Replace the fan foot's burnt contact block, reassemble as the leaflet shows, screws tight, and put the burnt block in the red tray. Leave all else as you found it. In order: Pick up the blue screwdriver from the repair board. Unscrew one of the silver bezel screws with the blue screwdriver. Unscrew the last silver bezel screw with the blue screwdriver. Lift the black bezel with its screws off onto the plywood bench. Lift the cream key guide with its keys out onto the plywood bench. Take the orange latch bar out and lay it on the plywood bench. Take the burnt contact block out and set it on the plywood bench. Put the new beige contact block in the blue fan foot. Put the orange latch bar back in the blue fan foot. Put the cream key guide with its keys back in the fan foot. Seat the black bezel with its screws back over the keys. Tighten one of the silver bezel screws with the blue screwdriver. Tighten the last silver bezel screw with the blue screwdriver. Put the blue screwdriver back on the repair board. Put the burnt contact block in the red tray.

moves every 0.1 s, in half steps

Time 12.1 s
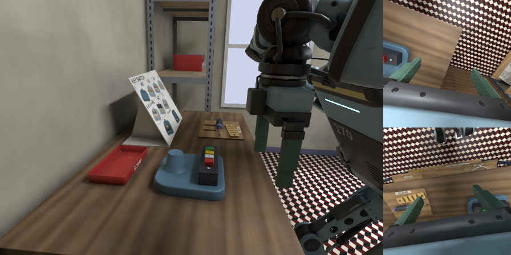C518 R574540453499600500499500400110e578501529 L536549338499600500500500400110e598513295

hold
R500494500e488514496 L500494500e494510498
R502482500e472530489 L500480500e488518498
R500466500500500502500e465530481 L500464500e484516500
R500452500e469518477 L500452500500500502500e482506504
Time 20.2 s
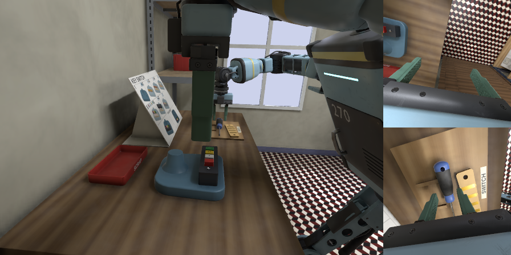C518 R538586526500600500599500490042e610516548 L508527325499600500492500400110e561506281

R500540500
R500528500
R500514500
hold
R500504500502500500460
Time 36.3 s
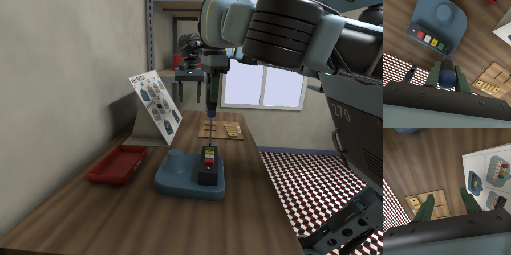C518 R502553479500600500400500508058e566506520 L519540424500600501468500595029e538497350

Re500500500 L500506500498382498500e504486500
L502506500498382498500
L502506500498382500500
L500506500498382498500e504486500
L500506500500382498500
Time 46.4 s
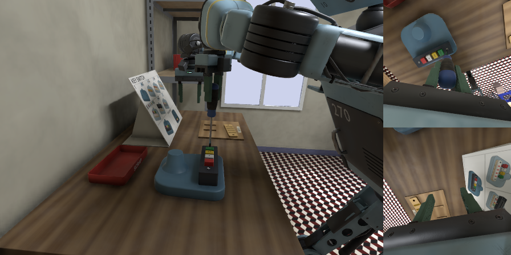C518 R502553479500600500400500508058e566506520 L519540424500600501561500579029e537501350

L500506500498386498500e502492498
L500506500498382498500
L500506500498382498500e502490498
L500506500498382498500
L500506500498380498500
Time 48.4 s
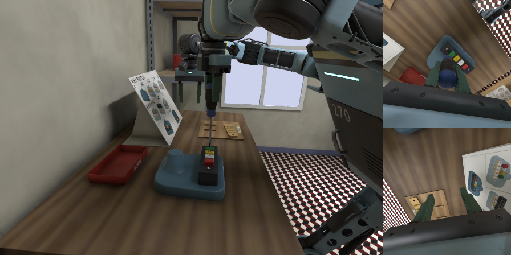C518 R502553479500600500400500508058e566506520 L519539424500600501553500415029e542485350

L502506500498430500500
hold
hold
hold
L500498500
L500490500500506498500
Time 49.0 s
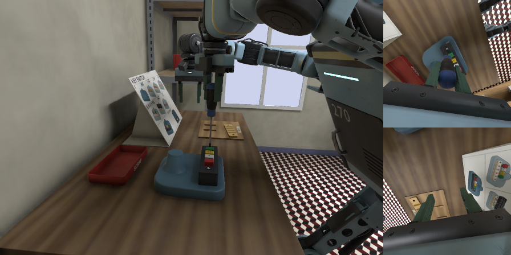C518 R502553479500600500400500508058e566506520 L519539424500600500568500427029e542484350

L500490500500548498500e500502500
L500494500500592500500e496512496
L500498500502612500500
L500500500502616500500e492518498
L498502500502616500500
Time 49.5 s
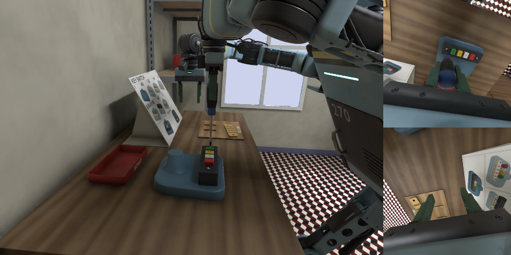C518 R501553479500600500400500508058e566506520 L519538424501600500487501401029e541487350

L500498500502616502500
L500500500500616500500e494520500
L500500500500616500500
L500500502502616500500e496514500
L500500500502616500500
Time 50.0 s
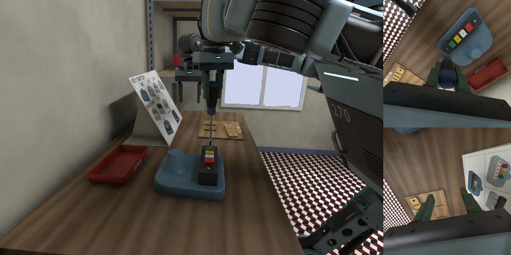C518 R502553479500600500400500508058e566506520 L519538424501600501406501466029e539492350

L500500500502616502500e496512500
L500500500502616500500
L500498500500616500500
L500500502500616500500e498514502
L500500502502616502500
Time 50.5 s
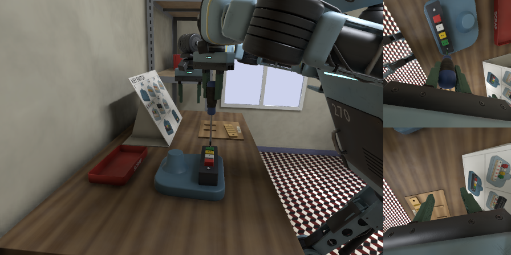C518 R502553479500600500400500508058e566506520 L518538424500600500427500568029e538496351

L500500500502616500500e498510500
L500500498502616500500
L500498500502616500500e498506500
L502500500502616502500
L502500500502616502500
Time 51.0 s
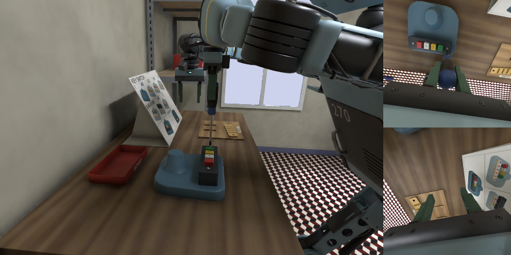C518 R502553479500600500400500508058e566506520 L519538424500600501526500596029e537499351

L500500500502616500500e498508502
L500502500500608500500
L500508500500568500500
L500514500500518500500
L500510500500456500500
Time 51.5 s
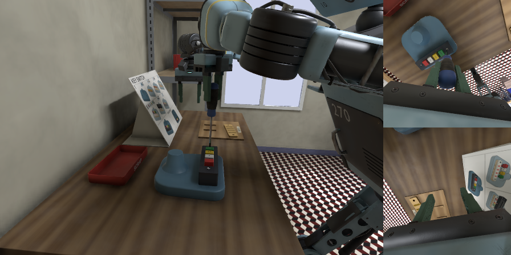C518 R502553479500600500400500508058e566506520 L519539424500600500574500567029e537502351

L500506500500408498500e500494500
L500506500498386498500
L500506500498382498500e502490498
L502506500498382498500
L500506500498382498500
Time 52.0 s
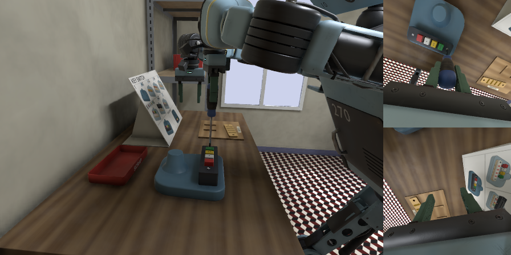C518 R502553479500600500400500508058e566506520 L519539424500600500480499598029e537499350

L500506500498380498500e500492500
L500506500498380498500
L502506500498382498500e504490498
L502506500498384498500
L500506500498382498500e504486498
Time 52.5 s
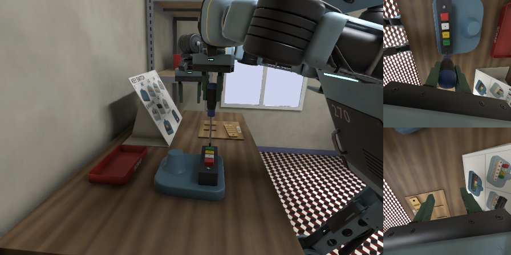C518 R502553479500600500400500508058e566506520 L519539424500600500404500527029e538497350

L500506500498380498500
L500506500498382498500
L502506500498382500500e504488496
L502506500498382500500
L500506500498382498500e506482500
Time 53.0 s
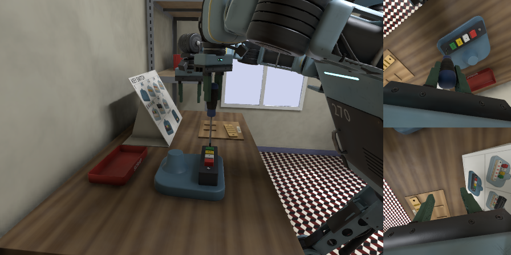C518 R502553479500600500400500508058e566506520 L519539424500600500431500427029e539492350

L500506500498380498500
L500506500498380498500
L502506500498382500500e506482502
L500506500498382500500
L500506500498382500500e508480502
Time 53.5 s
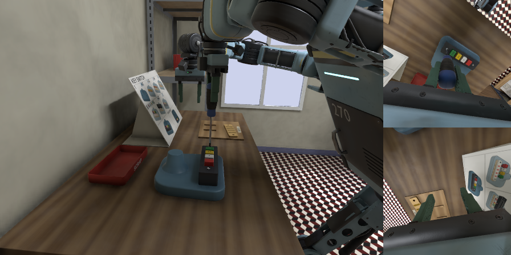C518 R502553479500600500400500508058e566506520 L519539424500600500533500406029e541487350

L500506500498382498500
L500506500498382498500e510478504
L502506500498390500500
L502506500498430500500
hold
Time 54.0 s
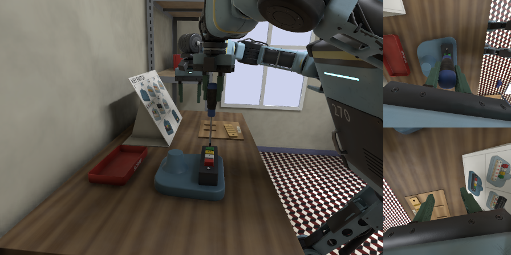C518 R502553479500600500400500508058e566506520 L519539424500600500593500462029e543482351

L500506498500494498500
hold
L500506500
L500502500
L500492500
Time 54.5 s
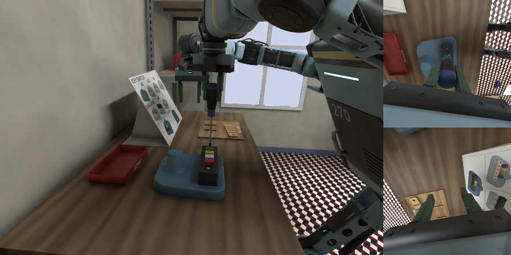C518 R502553479500600500400500508058e566506520 L519539424500600500593500463029e543482351

L500476500500508500500
L500466500500548500500
L500468500500588500500e500502502
L500480500502608500500e496508500
L500490498502612500500e492516496
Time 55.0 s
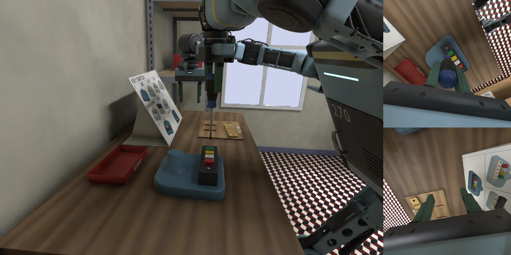C518 R502553479500600500400500508058e566506520 L519532424500600501551500414029e543482351

L500496492500612500500e492518490
L500498486500612500500e492516488
L499498480502612500500e490518482
L497498474502612500500e491516472
L497498468500612500500e493514470
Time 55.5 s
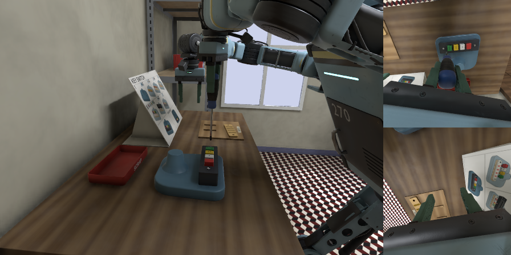C518 R502553479500600500400500508058e566506520 L518532419500600501450501413029e540487346

L497498464500612500500e493518464
L499498460500612500500e493518462
L497496458502612500500e495516458
L497500456502614500500e495522456
L497500454500612500500e497520458
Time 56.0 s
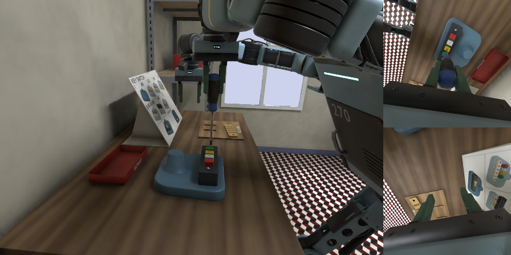C518 R502553479500600500400500508058e566506520 L518531407500600501400500500029e539492336

L497500454500612500500e497520462
L497500456500612500500e499518462
L497502456500612500500e501520460
L499504458502614500500e501520462
L499502462502614500500e501520466
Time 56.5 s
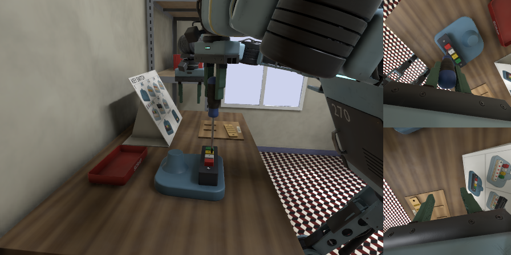C518 R502553479500600500400500508058e566506520 L517532395500600501451500587029e539498325

L499500466500612500500e503514470
L499504472500612500500e503516478
L497500476502612500500e501518480
L500500484502614500500e500518488
L500500490502606500500e500514492
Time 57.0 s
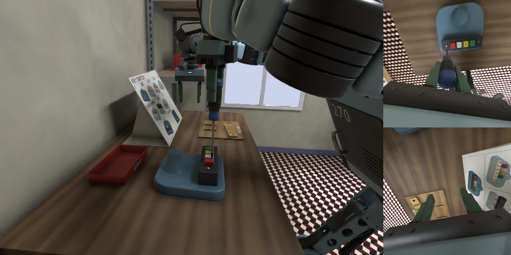C518 R502553479500600500400500508058e566506520 L517532389501600501551499586029e539502319

L500502494500564500500
L500500498500524500500
hold
hold
L494518504e502496496
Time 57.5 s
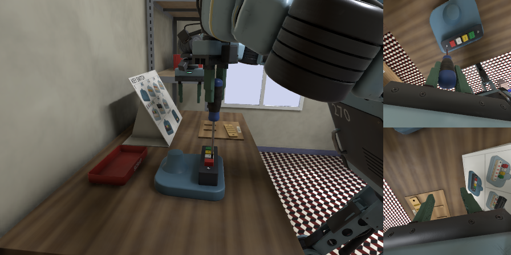C518 R502553479500600500400500508058e566506520 L517533389501600500567499574029e539503319

L490532506500500502500e502490498
L492530504e502500494
L498520502e500502498
L500518500e500508496
L500516498500492500500
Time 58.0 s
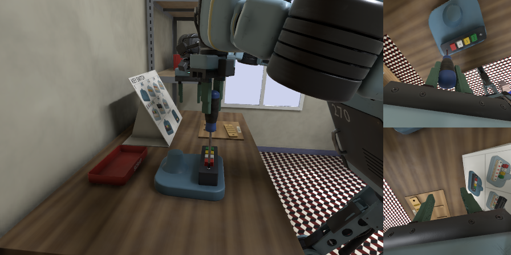C518 R502553479500600500400500508058e566506520 L516540389500600500566500575029e539503318

L498508500500454500500
L498506500500416500500
L498506500500396500500e502490498
L500506500500392500500
L500504500500390500500
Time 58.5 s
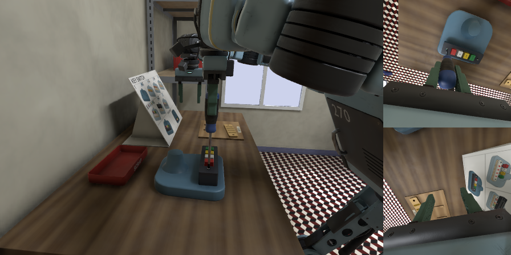C518 R502553479500600500400500508058e566506520 L516540389500600500491500600029e540502318

L500504500500392500500e502488500
L498504500500392500500
L498504500500392500500
L500504500500392500500e502492498
L500506500500392500500
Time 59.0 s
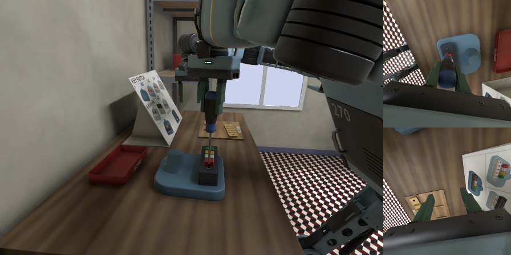C518 R502553479500600500400500508058e566506520 L516540389499600500411500545029e540499317

Re500498500 L500506500500392500500e504486498
L498506500500392500500
L500506500500390500500
L500506500500392500500e504488498
L500506500500392500500
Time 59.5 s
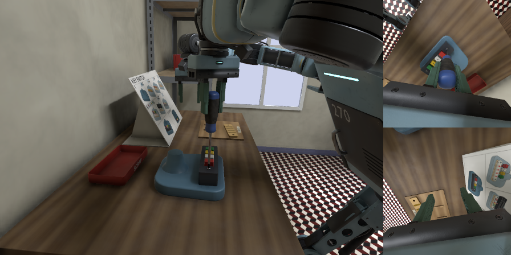C518 R502553479500600500400500508058e566505520 L516540389500600500414499449029e541495317

L500506500500400500500e506484496
Re502506502 L498506500500436500500
hold
L498506500500496500500
hold
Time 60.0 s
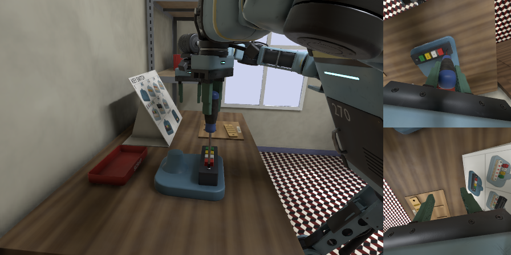C518 R502553479500600500400500508058e566506520 L516540389500600500440500420029e542492317

hold
L498498500
L498490500502508500500
L498488500502546500500
L500494500500586500500
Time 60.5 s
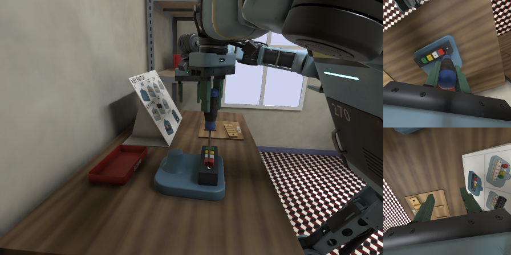C518 R502553479500600500400500508058e566506520 L515538389500600500423500436029e542493317

L500500500500604500500e496512502
L500500500500606500500
L500498500500608502500
L500500500500608500500e496516500
L500500500500608500500
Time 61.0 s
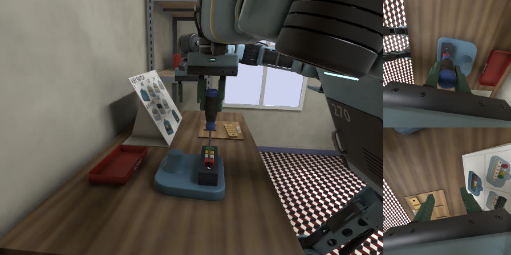C518 R502553479500600500400500508058e566506520 L515538389500600500405500530029e541497317

L500500500500606500500e498512498
L500500502500606500500
L500500502500608500500e498510502
L500500500502608500500
L500500500502606500500
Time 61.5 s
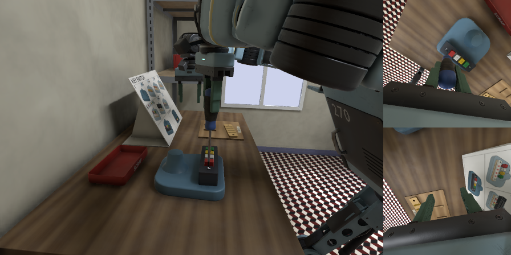C518 R502553479500600500400500508058e566506520 L515538389500600500474500597029e540500318

L500500500500606500500e498508502
L502500500500608500500e500500500
L502500500500608500500e504484496
L500502500500600500500
L500504500500562500500
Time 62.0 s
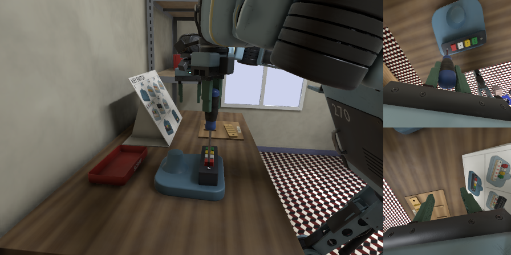C518 R502553479500600500400500508058e566506520 L516539389500600500563500577029e540500318

L500516500500514500500
L500510500500456500500e502500494
L498506500500408500500e502488500
L498506500500386500500
L498506500500382500500
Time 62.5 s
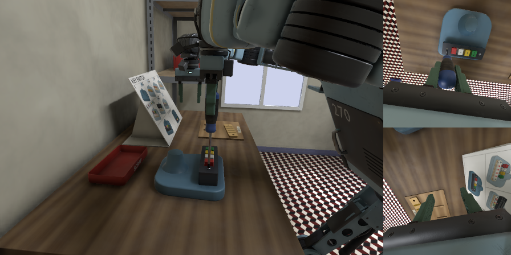C518 R502553479500600500400500508058e566506520 L516540389500600500506500600029e540500318

Re500500500 L500506500500382500500e504486498
L500506500500382500500
L500506500500382500500
L498506500500382500500e504488498
L498506500500382500500
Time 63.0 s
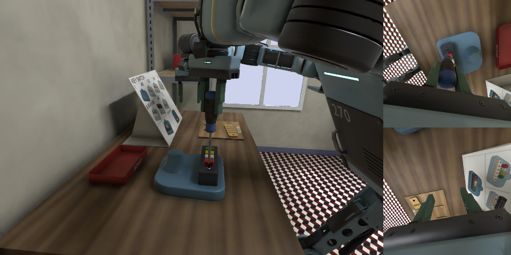C518 R502553479500600500400500508058e566506520 L516540389500600500414500552029e541496317

L498506500500380500500e506482498
L500506500500382500500
L500506500500382500500
L500506500500386500500e504484502
L498506500500390500500
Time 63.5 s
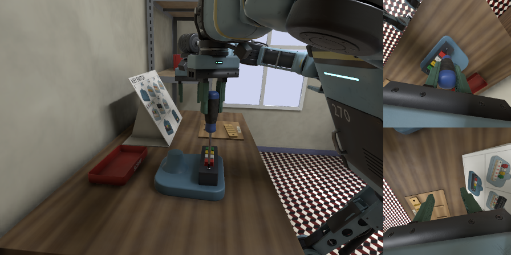C518 R502553479500600500400500508058e566506520 L516540389500600500414500450029e542491317

L498506500500388500500
L500506500500384500500
L500506500500382500500
L500506502500382500500
L500506502500380500500e508480500
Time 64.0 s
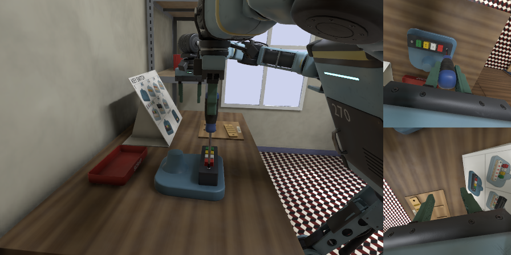C518 R502553479500600500400500508058e566506520 L516540389500600500503500400029e543488317

L500506502500380500500
L500506500500382500500
L500506500500384500500e508478504
L498506500500420500500
L500506502500466500500
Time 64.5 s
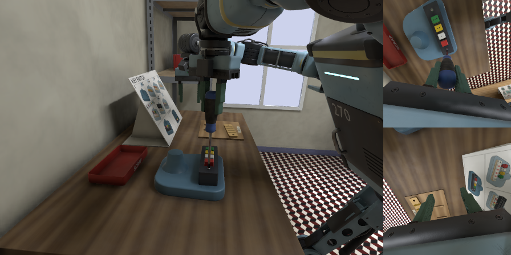C518 R502553479500600500400500508058e566506520 L516540389500600500579500439029e546482318

hold
hold
L498498500
L498490500500508500500
L498490500500548500500
L500494500502590500500e496514494
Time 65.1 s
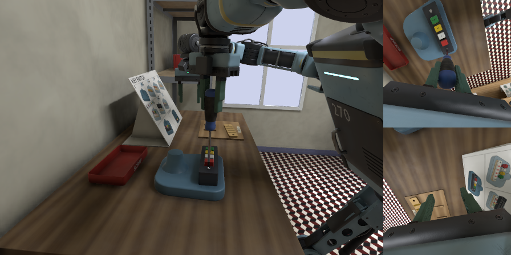C518 R502553479500600500400500508058e566506520 L516538389500600500570500428029e545483318

L500500500500612500500
L500500500500616500500
L500500500500616500500e492520498
L500500498500616500500
L500500498500616500500e494516500
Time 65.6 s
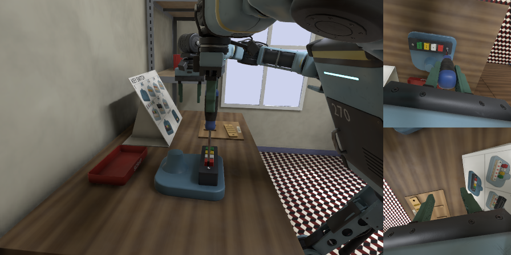C518 R502553479500600500400500508058e566506520 L516538389499600500471500404029e543489317

L500500500500616500500
L498500500500616500500
L500500500500616500500e494518500
L500500500500616500500
L500498500500616500500e496514500
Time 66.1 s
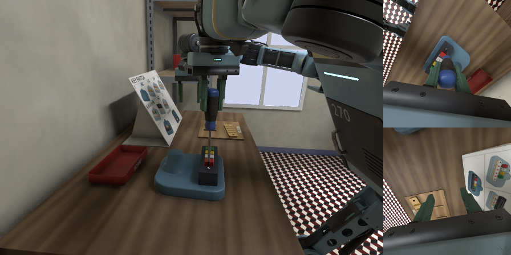C518 R502553479500600500400500508058e566506520 L515538389499600500402499481029e542494317

L500500500500616500500
L500500502500616500500e496512502
L500500502500616500500
L500500500500616500500e496512502
L500502500500616500500
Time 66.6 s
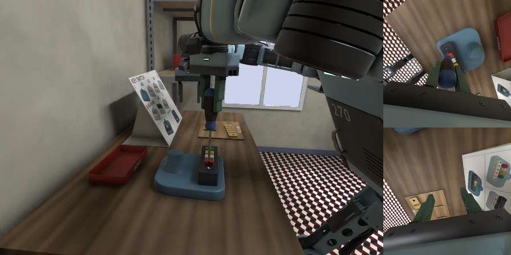C518 R502553479500600500400500508058e566506520 L516538389500600500438500578029e540498318

L500500500502616500500e496512500
L502500500500616498500
L500498500500616500500e498510500
L500500502502616500500
L500502500502610500500
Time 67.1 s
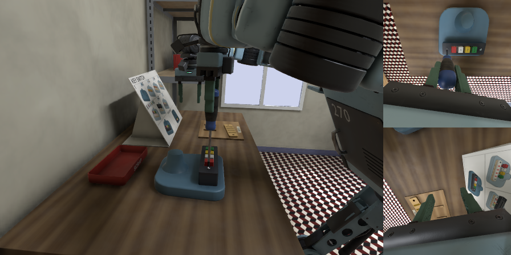C518 R502553479500600500400500508058e566506520 L516538389500600500541500591029e540501318

L500508500500568500500
L500514500500516500500
L500510500500456500500e502496496
L500506500500408500500e504484496
L500506500500386500500
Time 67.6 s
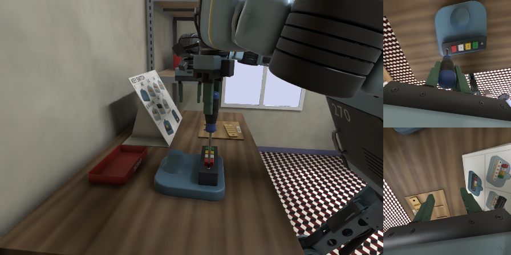C518 R502553479500600500400500508058e566506520 L516540389500600500537500593029e540502318

L498506500500384500500
L498506500500382500500e502490498
L498506500500380500500
L500506500500380500500
L498506500500382500500e504488498
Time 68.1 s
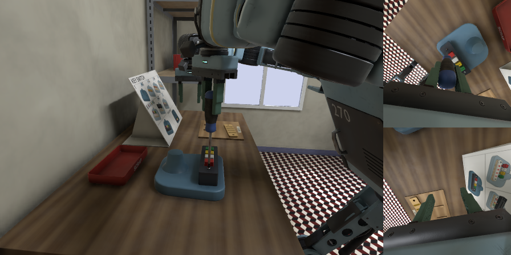C518 R502553479500600500400500508058e566506520 L516540389500600500435500576029e540499317

L498506500500382500500
L498506500500382500500e504484500
L500506500500382500500
L500506500500380500500
L500506500500382500500e506484496
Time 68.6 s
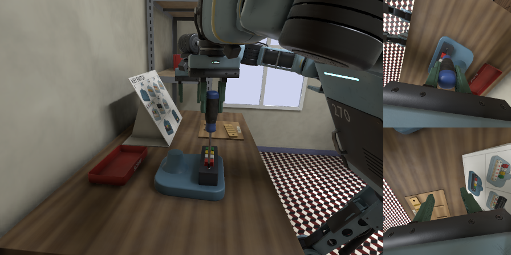C518 R502553479500600500400500508058e566506520 L516540389500600500402500478029e541495317

L498506500500382500500
L500506500500382500500
L500506500500380500500e506484498
L500506500500380500500
L498506500500380500500e508478500
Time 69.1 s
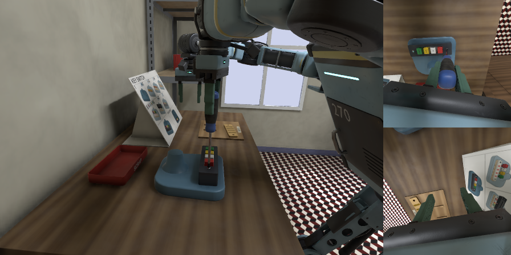C518 R502553479500600500400500508058e566506520 L516540389500600500475500403029e543490317

L498506502500382500500
L498506502500382500500
L500506502500382500500e508480502
L500506500500390500500
L500506500500430502500
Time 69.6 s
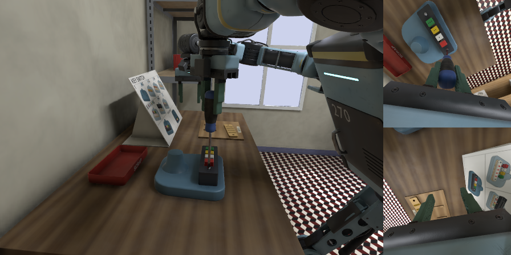C518 R502553479500600500400500508058e566507520 L516540389500600500573500431029e545485318

L500506500500472500500
hold
L498506500500498500500
L500504500
L500498500
L498490500500508500500
